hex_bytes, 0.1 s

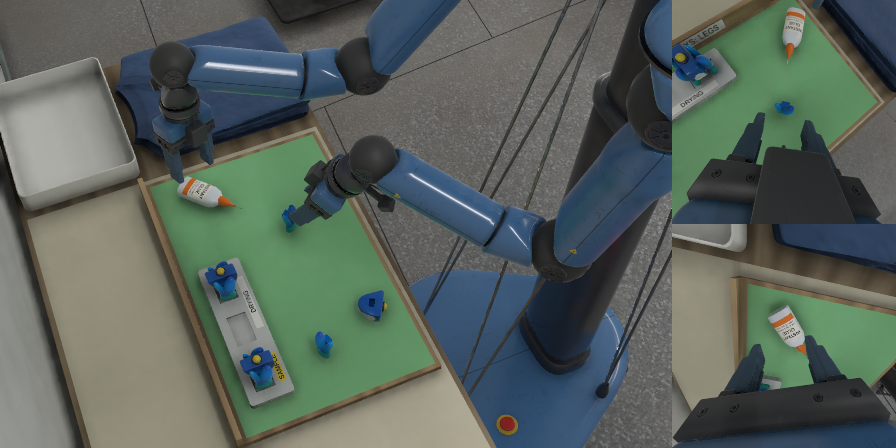R -269 1296 1038, 2 99 -14, 71 9 70, 58. L -60 1297 950, -50 84 23, 42 0 91, 53. Base. Camera 1403, -1 82 57, 100 1 0

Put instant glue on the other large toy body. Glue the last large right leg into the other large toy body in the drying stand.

82E8058467867676DC6348008008008008008006F8800800800
